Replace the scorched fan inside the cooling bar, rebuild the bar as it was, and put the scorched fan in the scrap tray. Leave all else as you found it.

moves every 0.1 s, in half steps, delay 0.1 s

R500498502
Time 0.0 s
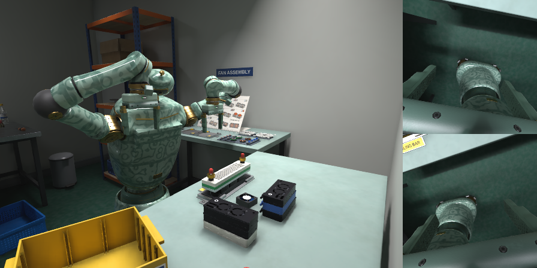C513 R448543446500600500431500428110e384516430 L515559531500600500431500427110e549513594

R498494502 L498496502e495490503
R497486504e495484505 L497484504e488474510
R495472503e492470511 L497472504e483462513
R497460504498500498500e491458515 L497462504498500498500e484456511
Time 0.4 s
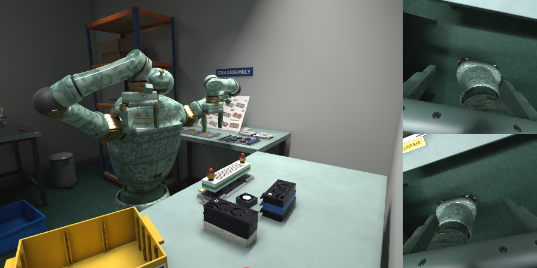C513 R447539446500600500431500428110e383512431 L515556531500600501431500428110e547508596

R498452502e490448518 L498452502e482450511
R498446502e489438522 L498446502e480446510
R498452502e489440522 L498452502e482450509
R500458502e490442520 L498458500e484454507
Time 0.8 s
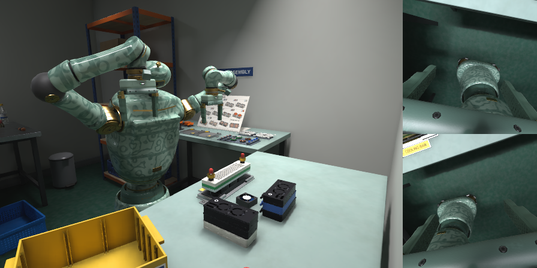C513 R447529447501600499431500428110e381500435 L514546531501600500431500427110e543497598

R500460502e492444521 L500460500e486456507
R500458500e489440522 L500456500e486456507
R500460500e489440522 L500458502e488456508
R498456502498500500500e488432528 L498456502e486454507
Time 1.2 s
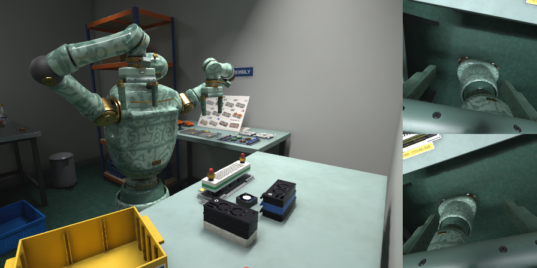C513 R447520447501600500431500428110e379487440 L515537531501600500431500427110e540487599

R500458502e489428533 L498458500e487456505
R500462500e489426536 L500462500e489460506
R498460500e487420542 L502462500e489460506
R493450503498502498500e484422542 L500458500e487456505
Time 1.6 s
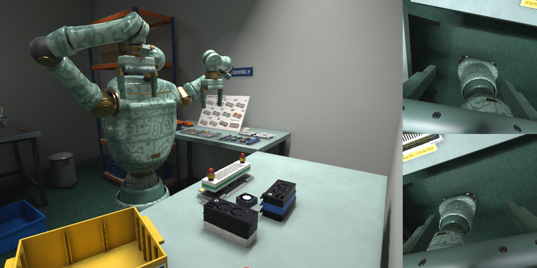C513 R447512447500600499431500428110e377471448 L515528531500600500431500427110e537478600

R490444508497502495500e482436531 L498458500e487456505
R487446512495500495500e482450521 L498462500e489458504
R487446512e482454517 L500462500e489458504
R487444512496500497500e483454515 L502460500e489456504
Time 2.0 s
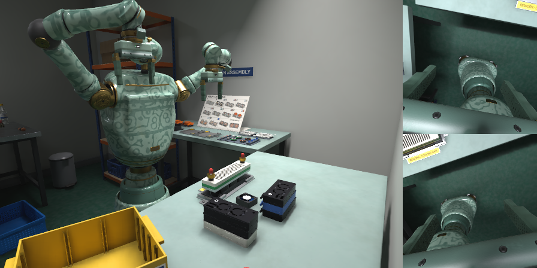C513 R445500449503600497430500428110e373458454 L515520531500600500431500427110e534469601

R488448510496500497500e483454513 L502464500500500502500e489458504
R490462508e486460509 L500474500e494464501
R495480503498500498500e493478505 L500488498e496478499
R500494500
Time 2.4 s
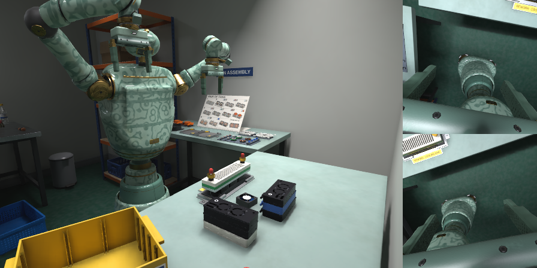C513 R443492450505600495430500428110e370450456 L515514531500600500431500427110e533461601

hold
hold
R497496504500500500500
hold
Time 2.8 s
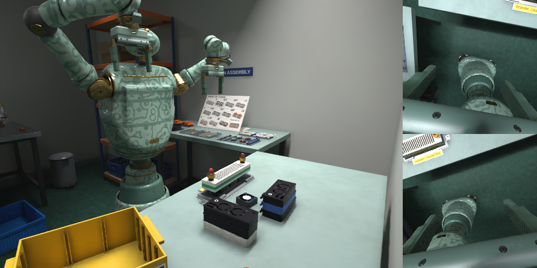C513 R443492450505600495430500428110e370451456 L515515531500600500431500427110e533461601

hold
R500498500 B502499501
B504497502
B507496503
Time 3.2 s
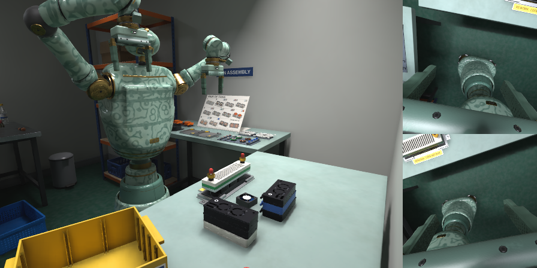C513 R444492450505600495431500428110e370451455 L515514530500600500431500427110e533461601

B509495503
B511493504
B513492505
B515491506
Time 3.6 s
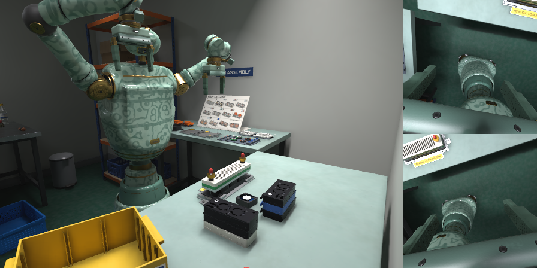C513 R446492445505600495432500427110e373451449 L517514526500600500432500426110e534461597

B517490507
B518488507
B520487508
B522487509
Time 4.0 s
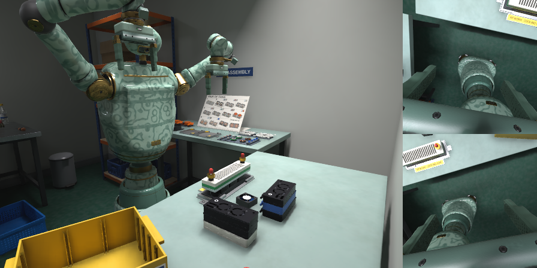C513 R451492438505600495433500426110e377451442 L520514521500600500434500425110e535461593

B524486509
L502500500 B525485509
B526484510
B526484511
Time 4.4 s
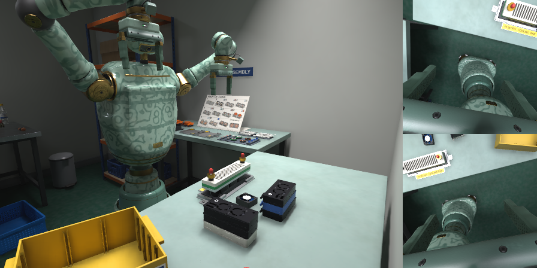C513 R459492426505600496435500424110e385451426 L525514511500600500436500423110e538461583

B527484511
B528483511
B529483511
B529483511
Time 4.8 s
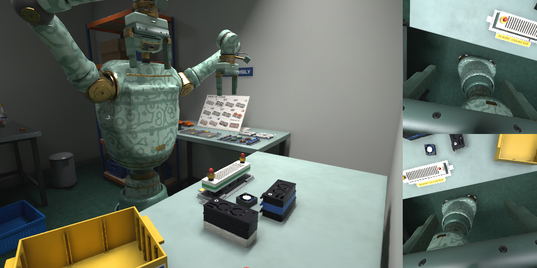C513 R467492414506600496438500422110e394450412 L531514501500600500439500421110e541461573

B529483511
B528482512
B528483512
B528483511
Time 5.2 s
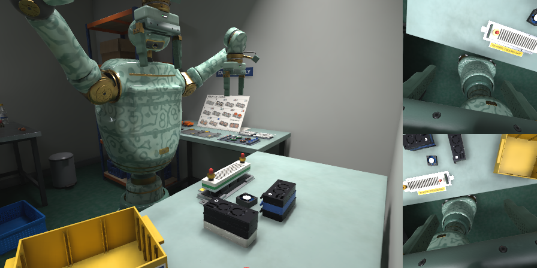C513 R475492404506600496440500420110e401450401 L536514493500600500441500419110e544461566

B527484510
B526484510
B526484510
B525485510
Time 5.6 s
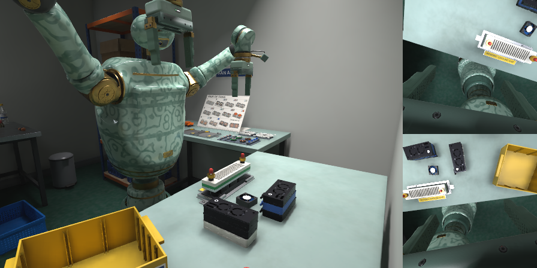C513 R484492393506600496443500418110e410450388 L542514484500600500444500417110e548461557

B523486509
B521487509
B520488508
B518489507
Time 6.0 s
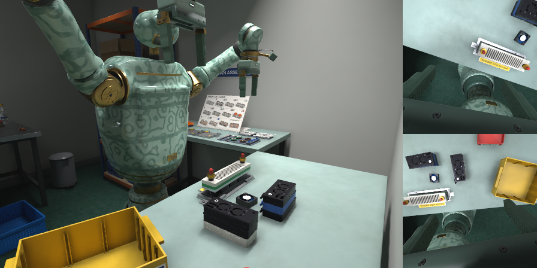C513 R493492383506600496445500416110e420450374 L548514475500600500446500416110e552461548

B516490506
B514491506
B512493505
B511494504
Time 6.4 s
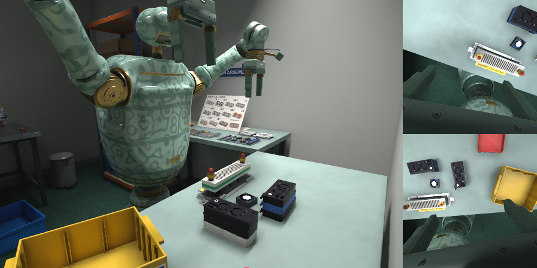C513 R498492377506600496447500415110e425450367 L552514471500600500448500415110e554461544

B508495503
B506496502
B504498502
hold
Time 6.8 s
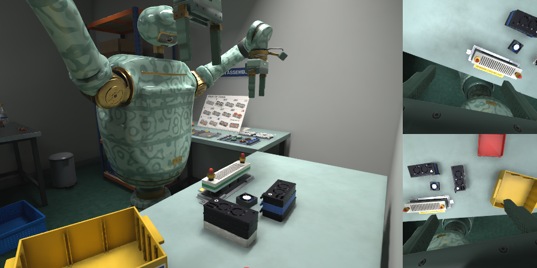C513 R500492375506600496447500415110e428450364 L553514468500600500448500414110e555461542

hold
hold
hold
hold
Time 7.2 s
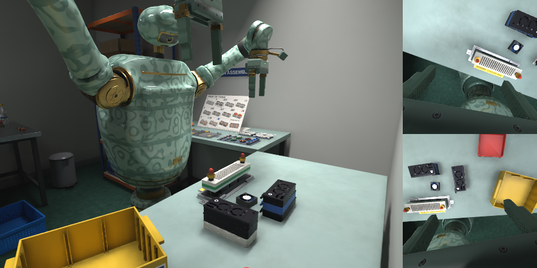C513 R500492375506600496447500415110e428450364 L553514469500600500448500414110e555461542

hold
hold
R502508500498502502500
R510528502495504503500
R522558504493508507500
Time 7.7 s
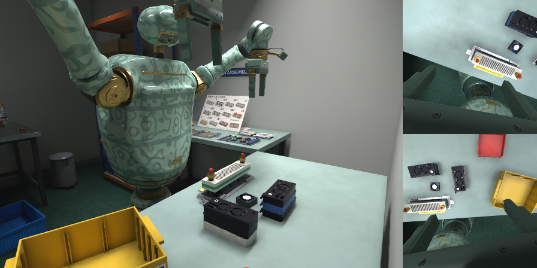C513 R501493375505600495447499415110e429451364 L553514469500600500448500414110e555461542

R531588510490510508500e550524484
R535612519488510508500e566536478
R535632531491510504500e572546476
R527644548493508503500e574554476
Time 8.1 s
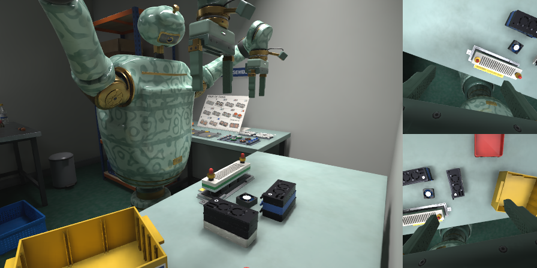C513 R506510377499599489442490419110e439455361 L553514469500600500448500414110e555461542

R517648567498506500500e578566479
R506642583505504497500e571572482
R494628593513504495500e560574486
R483606593517504495500e547572487
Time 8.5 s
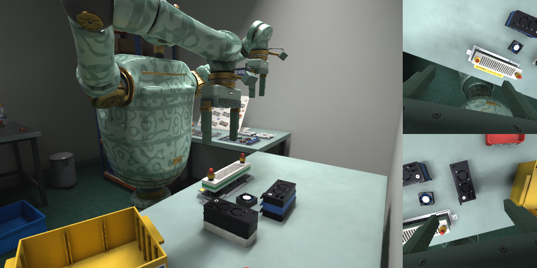C513 R510544393498599488438489423110e458472357 L554514469500600500448500414110e555461542

R479582585517502497500
R481556565515502497500
R485530542511502498500
R493512517
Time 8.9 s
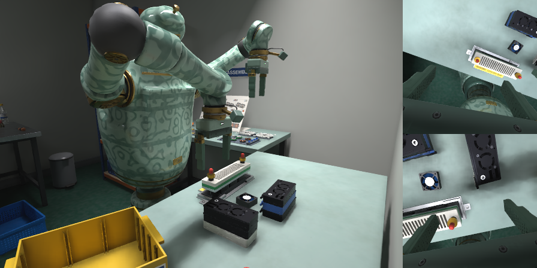C513 R507559407500600497436498423110e465481356 L554514469500600500448500414110e555461542

R497502504
hold
hold
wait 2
R498498502
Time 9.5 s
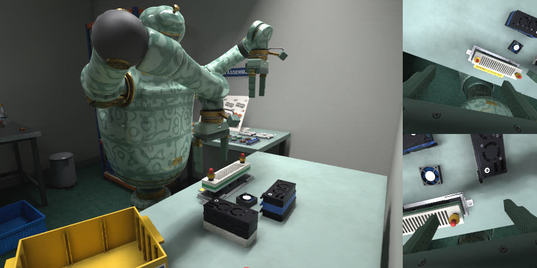C513 R506561409500600500436500423110e465482356 L553514469500600500448500414110e555461542

hold
hold
hold
R501498504500500500460 L491512492498502502460
R500498510500500500460 L483526484493502505460
